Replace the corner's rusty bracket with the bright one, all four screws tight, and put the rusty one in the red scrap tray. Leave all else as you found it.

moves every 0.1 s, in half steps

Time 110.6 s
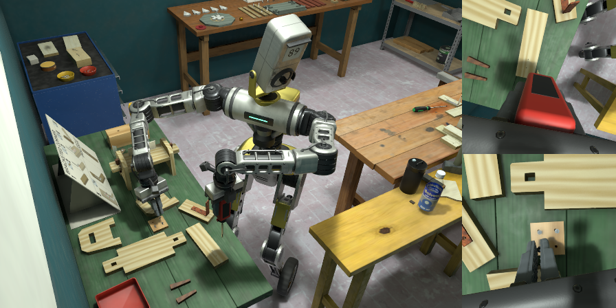C539 R435781505520595477422501437006e413721589 L496740473495600507582500557042e570689478

R462520489499510502500
hold
R498500501
hold
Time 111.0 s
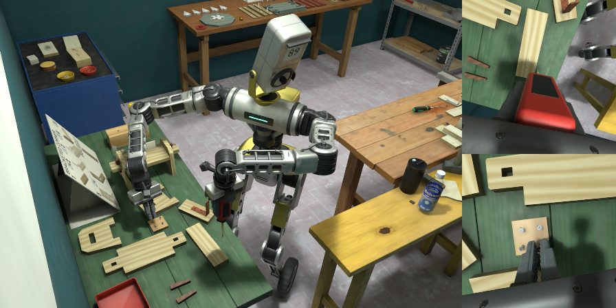C539 R430784504519595475420500440006e413722588 L496740473495600507582500557042e570689478

R500502500499500498500
R502510499492500494500e499500511
R501520498485502490500e499506519
R500520500e500508515
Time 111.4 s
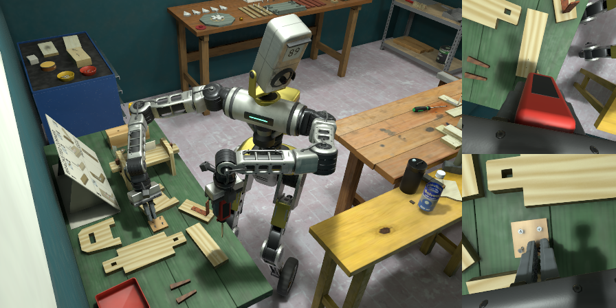C539 R430786503522593470419500441006e413723591 L496740473495600507582500557042e570689478

R500516500495500497500e501508504
R502512499e500500500
R502510499499500498514e501502496
R500506500
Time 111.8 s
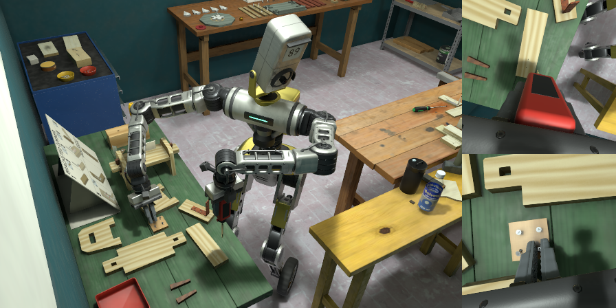C539 R430789503524592468419500441020e413723591 L496740473495600507582500557042e570689478

hold
hold
hold
hold
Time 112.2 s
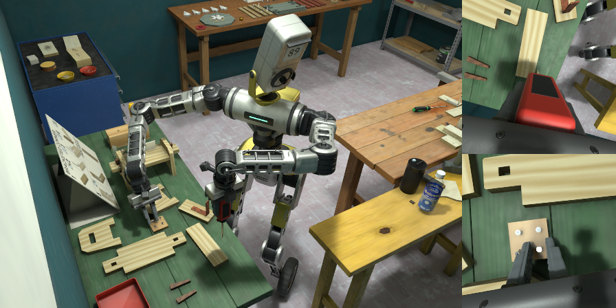C539 R430789503524592468419501441020e413724591 L496740473495600507582500557042e570689478

hold
R524468506497494497526
R549440514491488490500
R574438520486482485500
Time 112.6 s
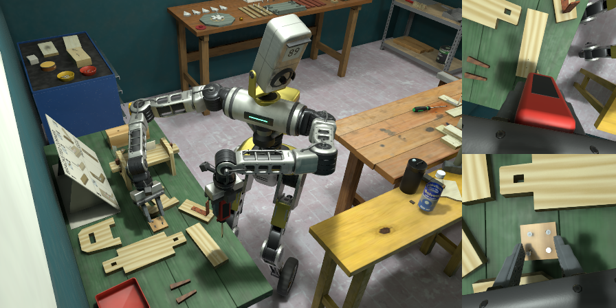C539 R435783504528590467422501437046e412722594 L496740472495600507582500557042e570689478

R587454524485478483500
R596466526483476482500
R596470526482474480500
R596470528482474478500
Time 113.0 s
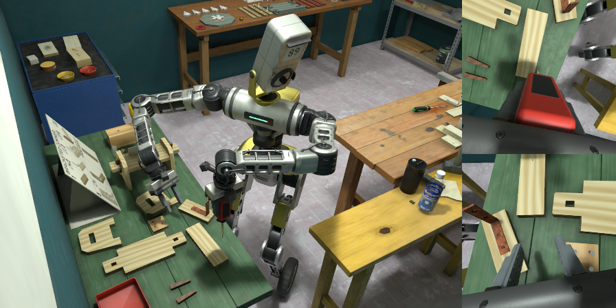C539 R452776509543582463432502427046e412722600 L496740473495600507582500557042e570689478

R598470528484476477500
R595472529484476479500
R585474525485478483500
R552484515491486490500
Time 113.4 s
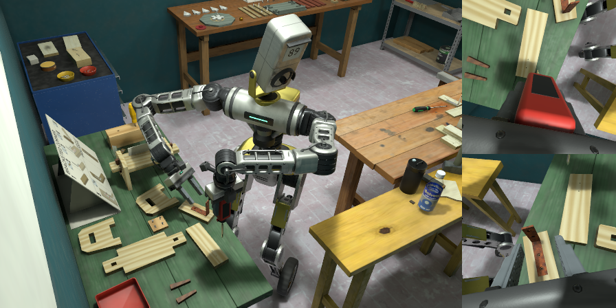C539 R474769515562569463448501415046e413723602 L496740473495600507582500557042e570689478

R520494505497494495500
hold
hold
R513516493500500500494e500504485
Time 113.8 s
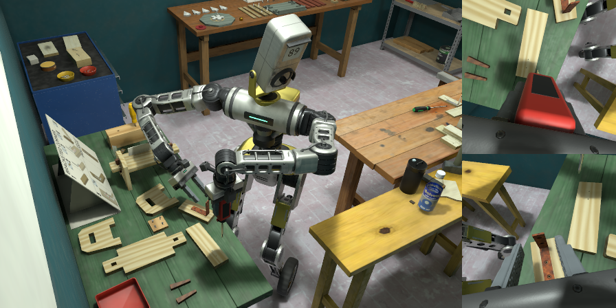C539 R476768516565567463450500413046e413724602 L496740473495600507582500557042e570689478

R527530485e501512473
R534536481
R530534482
R520522490
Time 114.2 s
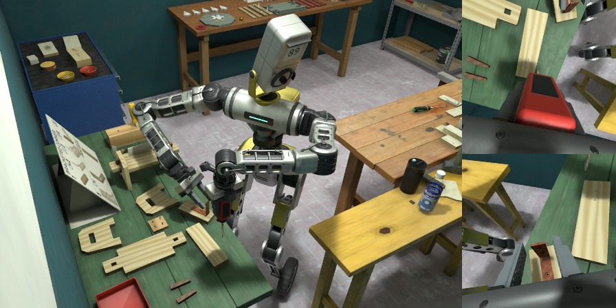C539 R482774513565567463450501413040e413727596 L496740473495600507582500557042e570689478

hold
R500500500
R498500501499502502460
hold
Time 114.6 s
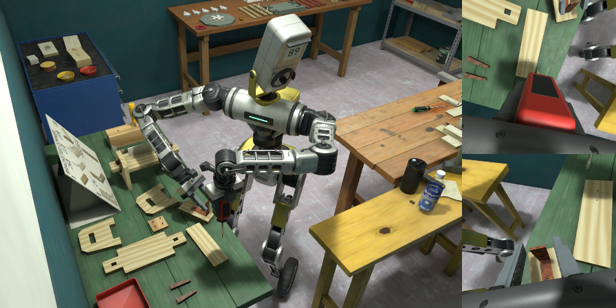C539 R483776512564567463450500413032e414728595 L496740473495600507582500557042e570689478

R500500500500500500500
hold
hold
hold
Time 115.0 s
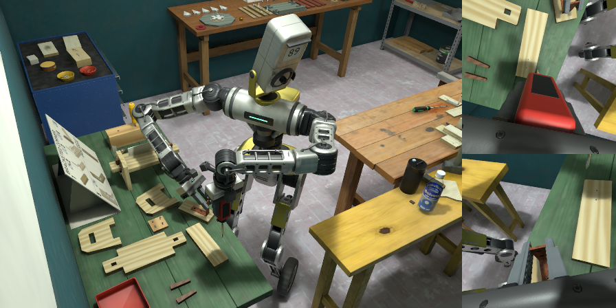C539 R483776512564567463450500413019e414728595 L496740473495600507582500557042e570689478

R502474499
R495452497500502500500
R465454476500516500500
R431472452499532498500
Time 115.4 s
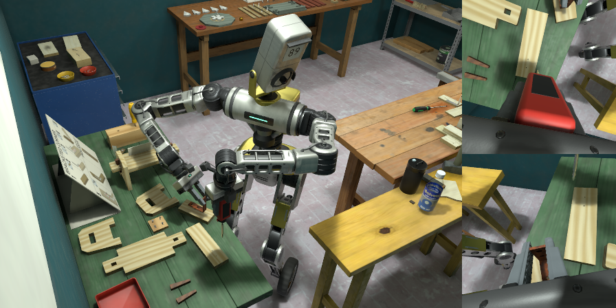C539 R479768508561567458443500418019e413725596 L496740473495600507582500557042e570689478

R411486437499542498500
R406490434500546500500
R404490434501546502500e496486499
R403492437500546500500e497486490
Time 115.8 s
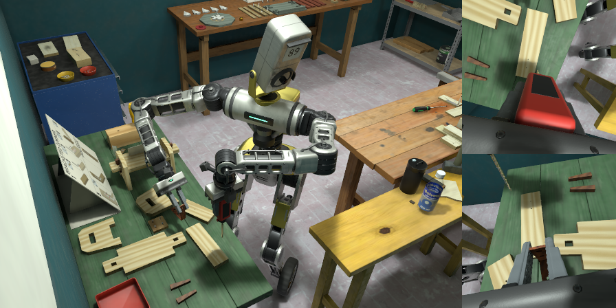C539 R459766495545567441420500440019e412723596 L496740473495600507582500557042e570689478

R403492439500544500500
R405492438500544500500
R405492438499546502500
R403492439499546502500
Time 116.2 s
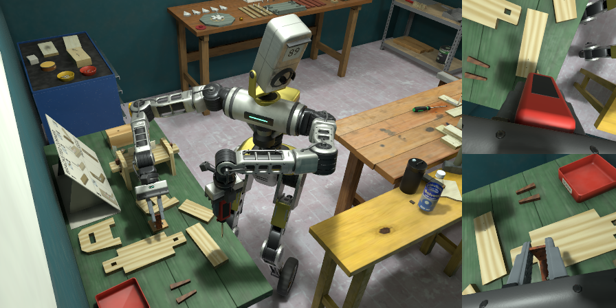C539 R438765482523567429405500470019e412722592 L496740473495600507582500557042e570689478

R401492439500546500500
R402492441500546500500
R404492443501546502500
R404492443501546502500e512498443
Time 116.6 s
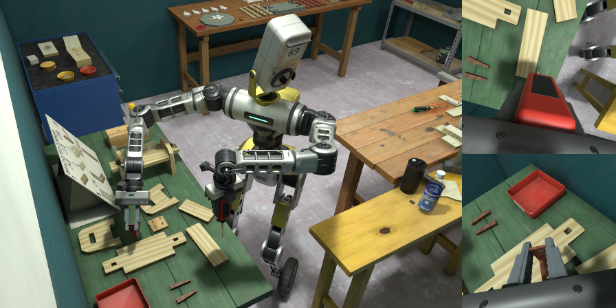C539 R417763469498567426400500502019e414723583 L496740473495600507582500557042e570689478

R402492441500546500500e516496436
R402492443498544501500e520496435
R407492446501544502500
R417494452501540502500
